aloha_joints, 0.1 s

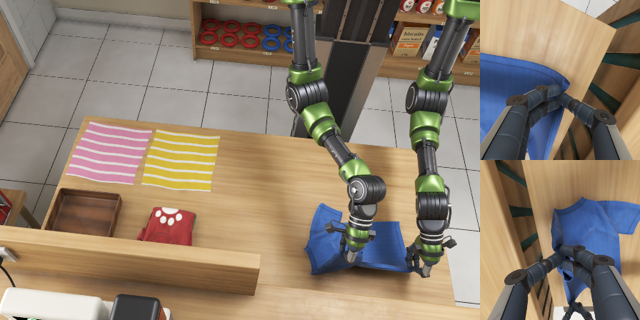R joints -29 18 78 -24 -58 -144, 603 15 168, 7 0 -100, -100 3 -7, 0, tips 0 -4 141, 12 8 145, -12 7 144. L joints -1 6 81 -16 -44 -157, 593 237 100, 10 2 -99, 96 25 11, 0, tips 0 5 141, 12 -7 144, -12 -6 144. Torso joints 775. Base. Camera 1120 -280 1356, -56 -3 -83, -11 99 4
[-0.019, 0.111, 1.416, -0.284, -0.759, -2.739, 0.00, 0.000, 0.005, 0.141, 0.012, -0.007, 0.144, -0.012, -0.006, 0.144, -0.498, 0.311, 1.357, -0.420, -1.012, -2.513, 0.00, 0.000, -0.004, 0.141, 0.012, 0.008, 0.145, -0.012, 0.007, 0.144, 0.775, 0.000, 0.000, 0.000]

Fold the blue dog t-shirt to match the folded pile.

[-0.019, 0.103, 1.497, -0.264, -0.831, -2.768, 0.00, 0.000, -0.007, 0.135, 0.012, 0.004, 0.139, -0.012, 0.005, 0.139, -0.498, 0.314, 1.425, -0.403, -1.079, -2.547, 0.00, 0.000, 0.007, 0.135, 0.012, -0.003, 0.140, -0.012, -0.003, 0.139, 0.751, 0.000, 0.000, 0.000]
